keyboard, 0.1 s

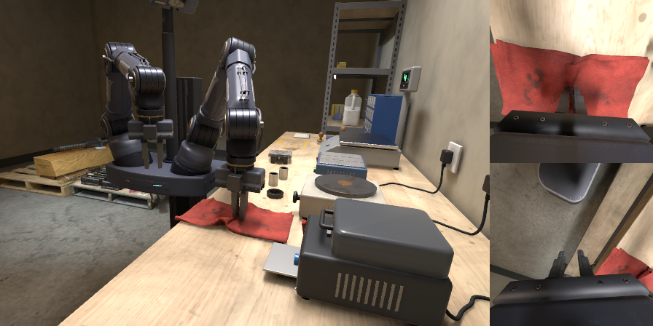R -248 219 746, 0 100 0, 98 0 21, 24. L -3 307 625, 0 100 -1, 95 -1 -32, 7. Camera 321, 1 27 96, 100 -3 0

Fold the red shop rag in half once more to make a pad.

L> x1
